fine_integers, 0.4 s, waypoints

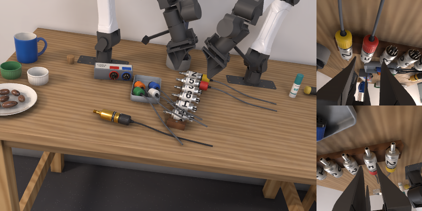R 176 -18 89, 11 46 -88, -98 21 -1, 25. L 205 105 88, -10 -52 -85, 98 -21 1, 47. Camera 1296 -109 637, -84 3 -55, -4 99 13
17620,-1845,8865,-17175,21149,4192,2481,20485,10499,8822,21151,17019,-5971,4721

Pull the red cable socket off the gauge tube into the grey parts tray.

18215,41,1525,-17034,21024,4273,2480,19967,9307,2708,20931,16885,-6379,4721
